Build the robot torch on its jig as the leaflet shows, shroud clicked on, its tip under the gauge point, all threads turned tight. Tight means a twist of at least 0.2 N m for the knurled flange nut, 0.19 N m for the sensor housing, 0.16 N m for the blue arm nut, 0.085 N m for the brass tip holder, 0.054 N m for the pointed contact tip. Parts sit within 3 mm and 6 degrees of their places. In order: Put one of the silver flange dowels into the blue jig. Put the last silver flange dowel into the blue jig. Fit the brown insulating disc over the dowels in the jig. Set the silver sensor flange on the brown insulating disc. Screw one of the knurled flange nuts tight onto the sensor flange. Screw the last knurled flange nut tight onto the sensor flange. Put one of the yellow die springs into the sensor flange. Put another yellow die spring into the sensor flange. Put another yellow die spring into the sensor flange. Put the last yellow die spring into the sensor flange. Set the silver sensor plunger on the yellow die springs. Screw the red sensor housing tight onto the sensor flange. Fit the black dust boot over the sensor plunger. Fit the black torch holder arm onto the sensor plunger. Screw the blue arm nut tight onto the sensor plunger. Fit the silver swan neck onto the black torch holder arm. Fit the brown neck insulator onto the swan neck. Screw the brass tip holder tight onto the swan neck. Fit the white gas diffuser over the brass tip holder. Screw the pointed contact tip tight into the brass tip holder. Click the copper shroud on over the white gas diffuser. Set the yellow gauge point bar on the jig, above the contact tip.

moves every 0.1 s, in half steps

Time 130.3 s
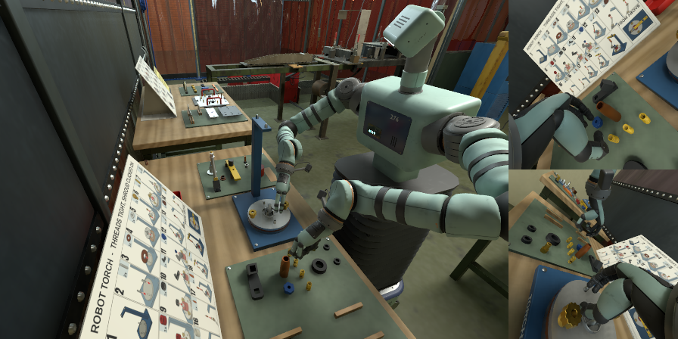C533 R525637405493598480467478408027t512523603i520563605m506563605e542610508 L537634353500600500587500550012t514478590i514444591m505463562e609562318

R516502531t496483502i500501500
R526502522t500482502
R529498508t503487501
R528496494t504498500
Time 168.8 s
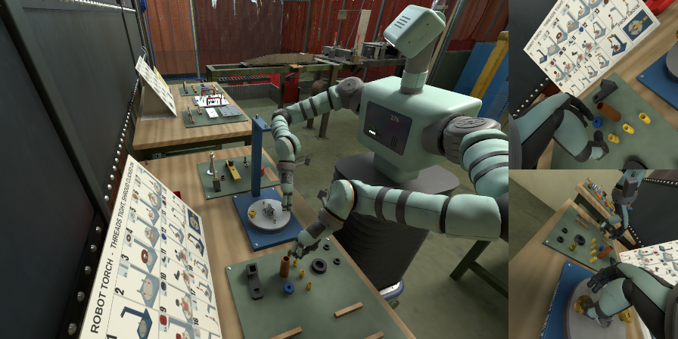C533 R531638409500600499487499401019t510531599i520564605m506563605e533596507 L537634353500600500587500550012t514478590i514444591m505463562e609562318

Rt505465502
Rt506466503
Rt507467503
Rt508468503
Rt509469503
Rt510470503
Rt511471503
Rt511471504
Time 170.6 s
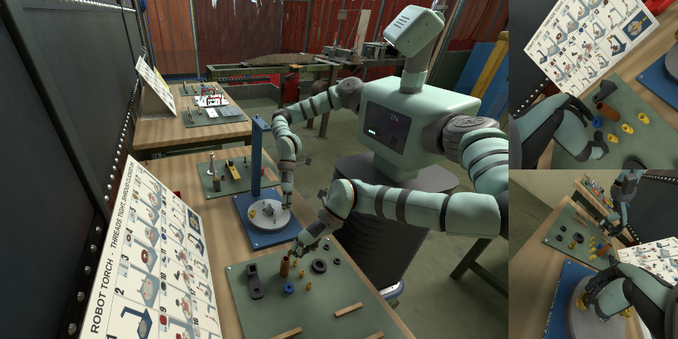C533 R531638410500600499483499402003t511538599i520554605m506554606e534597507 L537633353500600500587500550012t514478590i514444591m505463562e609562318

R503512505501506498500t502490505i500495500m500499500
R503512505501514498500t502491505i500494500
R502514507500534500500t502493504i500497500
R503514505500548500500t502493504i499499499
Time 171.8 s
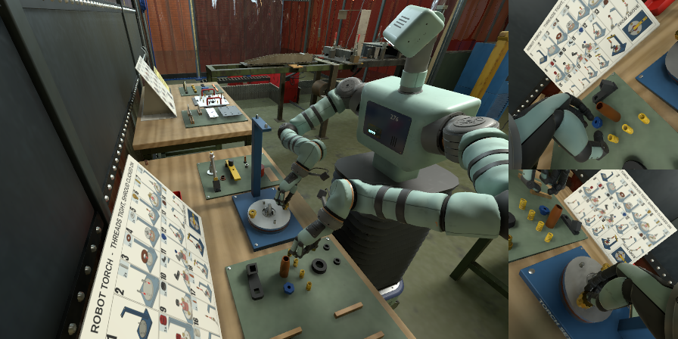C533 R531638410500600499409500459000t512543601i520553606m506555606e540608494 L537633353500600500587500550012t514478590i514444591m505463562e609562318

R505512504503552500500t505518489i497483493m499483492
R505512504500542500500
R505512504500520500500
hold
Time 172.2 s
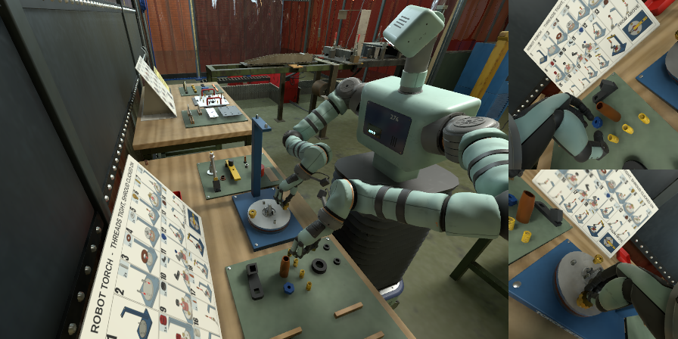C533 R531638410500600499402499481000t512543601i520553606m506555605e545613487 L537633353500600500587500550012t514478590i514444591m505463562e609562318

hold
R500498503500500500500
hold
hold
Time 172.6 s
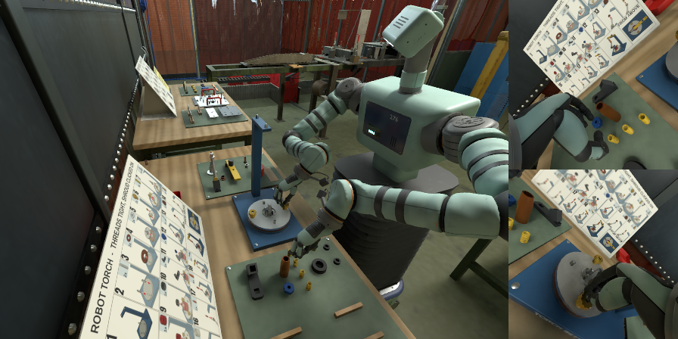C533 R530638410500600499402499482000t512542601i520551605m506553605e545613487 L537634353500600500587500550012t514478590i514444591m505463562e609562318

hold
R503496503
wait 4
Rt503515491i498487495m499488494
Rt502500498i499496498m499496497
Rt500482503i500506500m499505500
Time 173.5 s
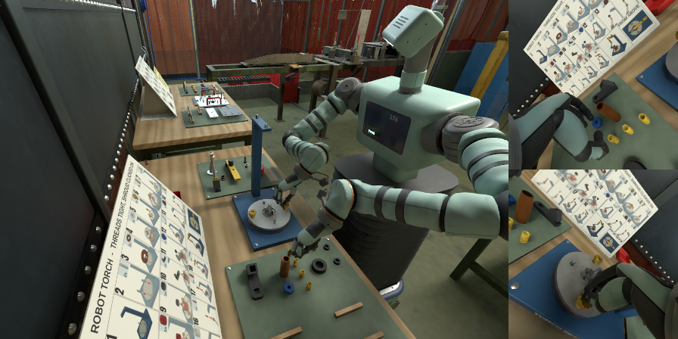C533 R530638410500600499402499482000t513541601i520551605m506553605e545613487 L537633353500600500587500550012t514478590i514444591m505463562e609562318

R503496503t500476503i500510500m500508500
Rt500473504i500511500m500509501
Rt501472503i500506500m500505500
Rt501470503m500502500
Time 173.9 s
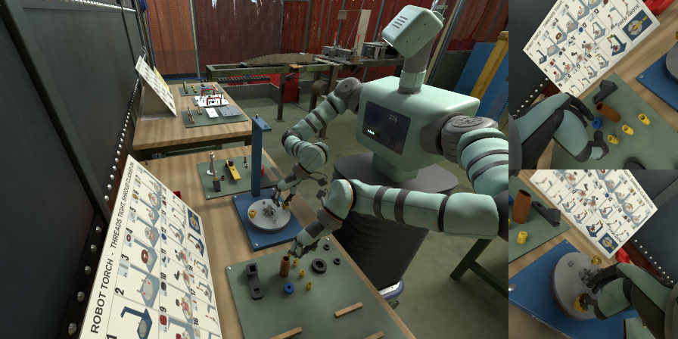C533 R529637410499600499402499482015t513534600i520561605m506561605e545613487 L536634353500600500587500550012t514478590i514444591m505463562e609562318

Rt501468503
Rt501466503
Rt501464503
Rt502463502
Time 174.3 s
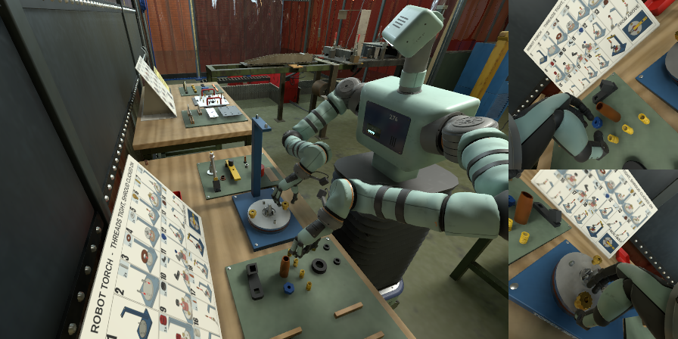C533 R531637410499600499402499481044t514505604i520561605m506562605e545613487 L537633353500600500587500550012t514478590i514444591m505463562e609562318

Rt500492501
Rt499514501
Rt499520501
hold
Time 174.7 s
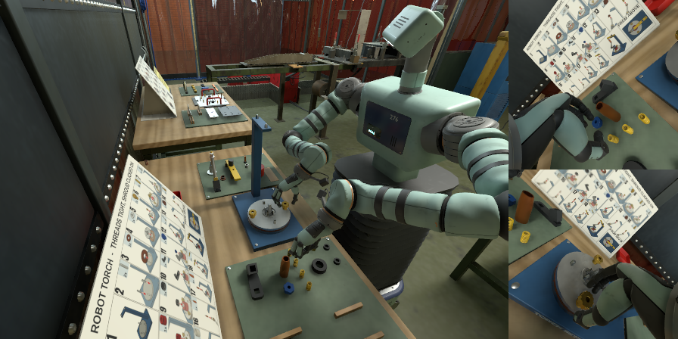C533 R530638410500600499402500482036t513513605i520561605m506562605e545613487 L537634353500600500587500550012t514478590i514444591m505463562e609562318

hold
R507508504500498500500t500503500
R511518506501496498500
R508518506504492498500
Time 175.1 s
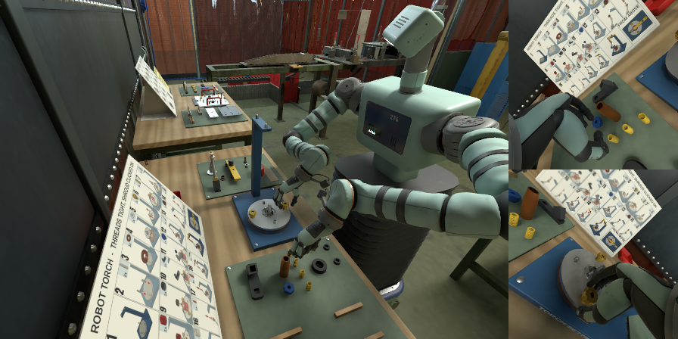C533 R532641411500600500402500479032t513517604i520561605m506562605e546614488 L537633353500600500587500550012t514478590i514444591m505463562e609562318

R503512505501482498500
R502504504500450497500
R502498504500416497500
R500496503498400499500
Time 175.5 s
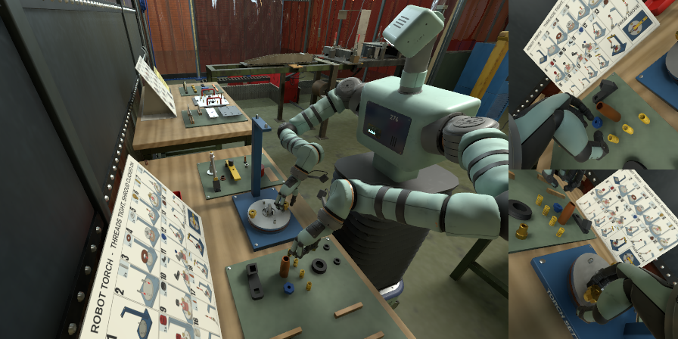C533 R532642411501600502416502446032t513517604i520561605m506562605e540608497 L537633353500600500587500550012t514478590i514444591m505463562e609562318

R500496503498396499500
R500496503497396497500
R502494501495406496500
R500492500496442499500
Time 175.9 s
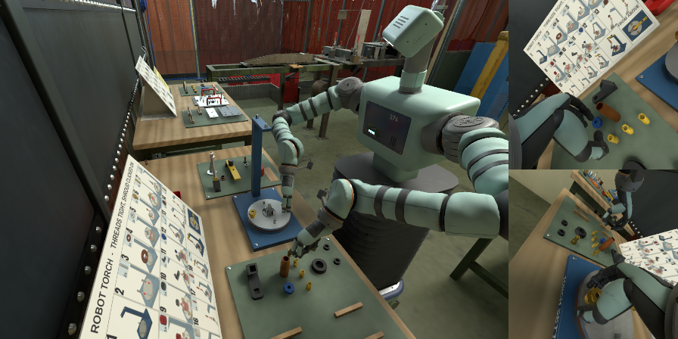C533 R532642411500600502482502402032t513517604i520561605m506562605e534598507 L537633353500600500587500550012t514478590i514444591m505463562e609562318

hold
hold
hold
hold
R497490500498500499500t500502500i500498500m500498500
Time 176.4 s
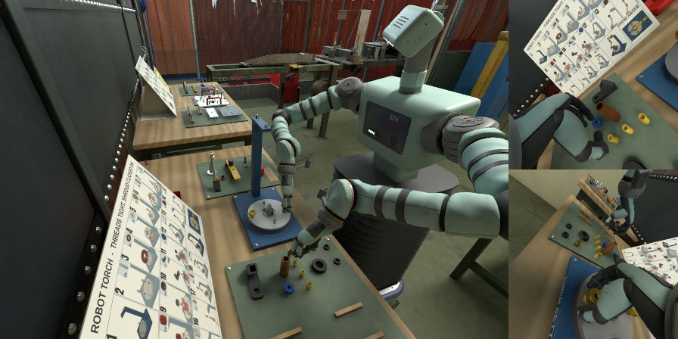C533 R532642411500600501486501401032t513517604i520561605m506562605e534597507 L537633353500600500587500550012t514478590i514444591m505463562e609562318

R496484499t500505500i500496500m500496500
R498488499500502500500i500496500m500496500
R500494500500504500500t499505500i500496500m500496500
R502496501500506500500t499504500i500496500m500496500
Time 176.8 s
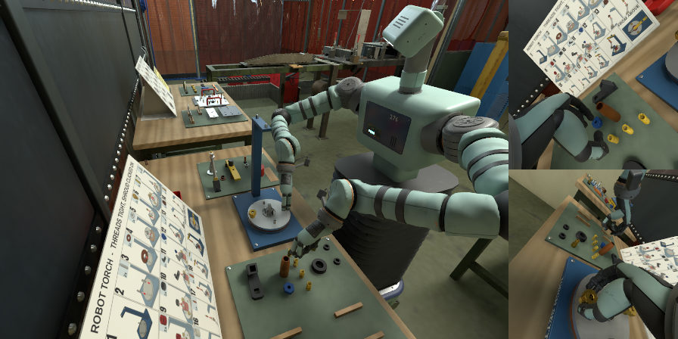C533 R531640411501600500484501401023t513522605i520557605m506558605e533596507 L537633353500600500587500550012t514478590i514444591m505463562e609562318

R503498503499508502500t500504500i500496500m500495500
R503498503500524500500t500499500i500496500m500501500
R502498501500544500500t500502499i499500500m500499499
R502498501500552500500t502513496i499495498m499493497
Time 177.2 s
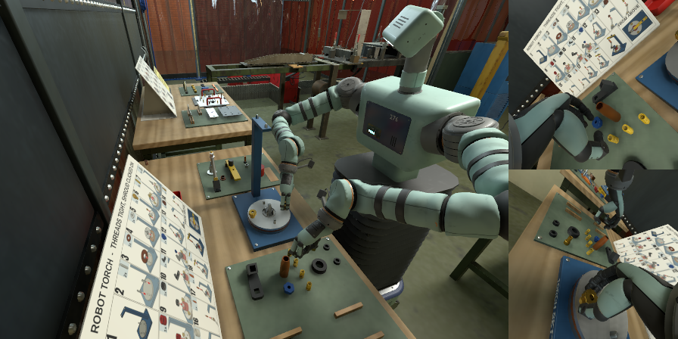C533 R531640411501600500465500406022t512522605i520555605m506558605e534598506 L537633353500600500587500550012t514478590i514444591m505463562e609562318

R502496501500552500500t503525491i498490496m499487495
R502496501502550501500t504530487i498486495m499485494
R502496501502552501500t503522492i499490497m500489496
R500496503500552500500t502519493i499491497m500490496
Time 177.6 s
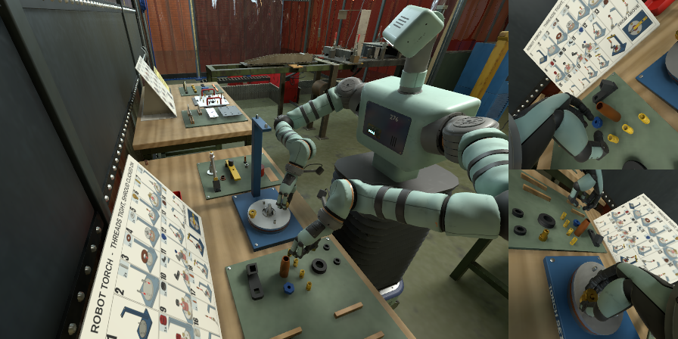C533 R531640411501600500432501427016t513526604i520554605m505556605e536602502 L537633353500600500587500550012t514478590i514444591m505463562e609562318

R500496503500552500500
R502496501502552501500
R503496503502552501500
R502496504500552500500
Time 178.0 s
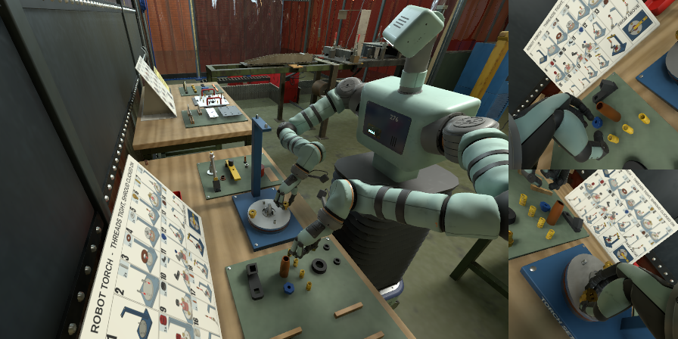C533 R531640410501600500409501460017t513526604i521554605m506556605e540607493 L537634353500600500587500550012t514478590i514444591m505463562e609562318

R502496504500548500500t502522492i498489497m499488495
R502496504502528501500t502524490i498488496m499486494e512510473
R502496504502510501500t502527488i497486495m499485493
Rm499485494
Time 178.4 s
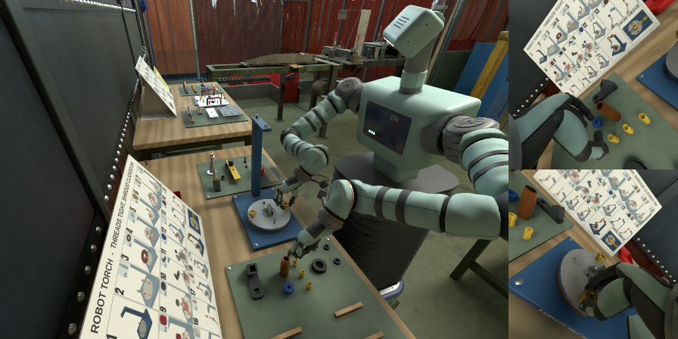C533 R531640410501600500402501481016t513526604i521554605m505556605e543611488 L537634353500600500587500550012t514478590i514444591m505463562e609562318

hold
R502496504500500500500
hold
hold
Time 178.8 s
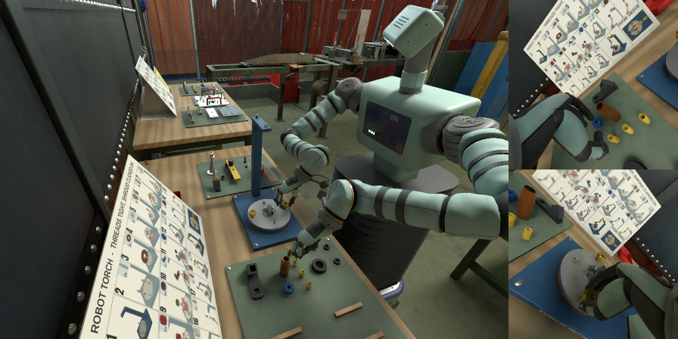C533 R531640410501600500402501482016t513526604i520554605m505556605e543611487 L537634353500600500587500550012t514478590i514444591m505463562e609562318

hold
R502496504500496500500t502523491i498488496m500487495
R501496506500492500500t500510497i499495498m500494498
R501496506500490500500t500499500i500501500m500501500
R502496504500482500500i500501500
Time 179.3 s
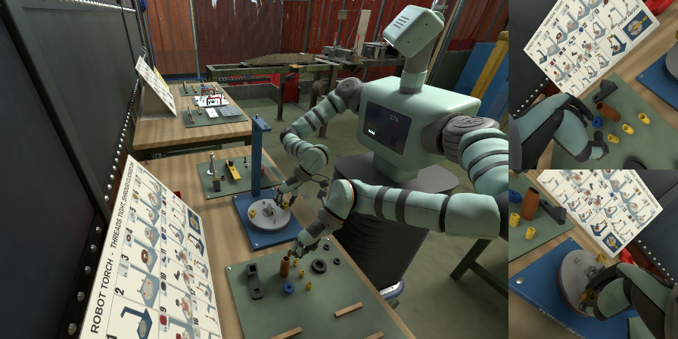C533 R531640410500600500402500478018t514525604i520555605m505556605e542610488 L537634353500600500587500550012t514478590i514444591m505463562e609562318

R502498504498450499500t500499500i500501500m500502500
R502498504500414497500t499499500i500502500m500502500
R502496504500398500500t499495500i500504500m500504500
R502496504498394499500t499493500i500505500m500505500
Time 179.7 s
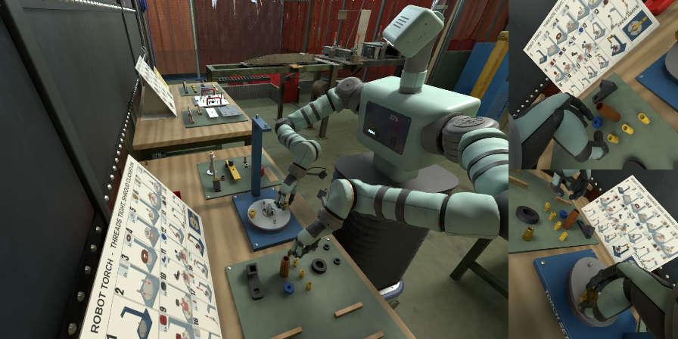C533 R531640411501600501428501430024t513522604i520558605m504560605e536603500 L537633353500600500587500550012t514478590i514444591m505463562e609562318

R500496503497394497500t499495500m501504500
R499494502496402499500i500501500m501500500
R497492500494440501500
R500494500496480499500
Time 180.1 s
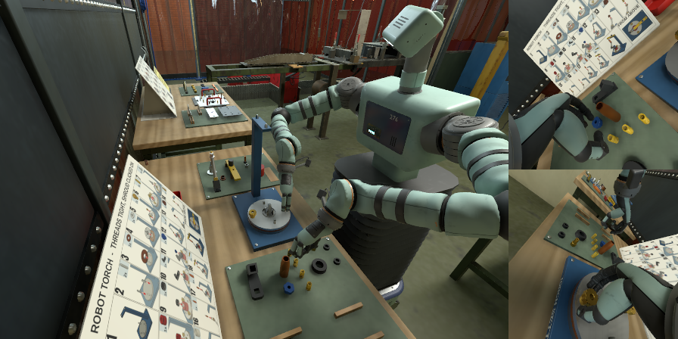C533 R531640411500600501483501402032t513518604i520562605m505562605e533595507 L537633353500600500587500550012t514478590i514444591m505463562e609562318

hold
hold
Rt500502500i500498500m500497500
R502498501500502500500t500505500i500495500m500495500
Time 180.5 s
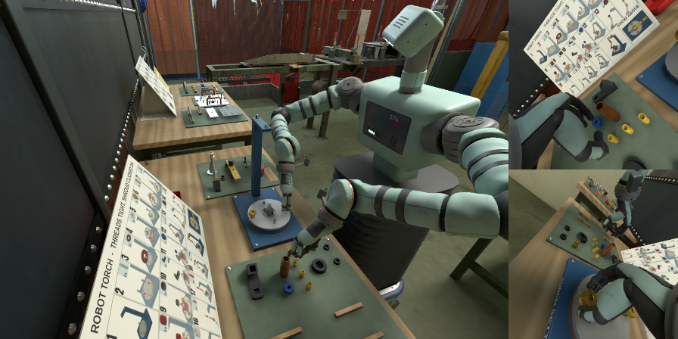C533 R531640411501600500486500401029t513518604i520560605m505560605e533595507 L537633353500600500587500550012t514478590i514444591m505463562e609562318

R502498501500504500500m500495500
R502496501500506500500t500504500i500495500m500495500
Rt500503500i500495500m500497500
R503498503500508500500t500499500i500495500m500500499
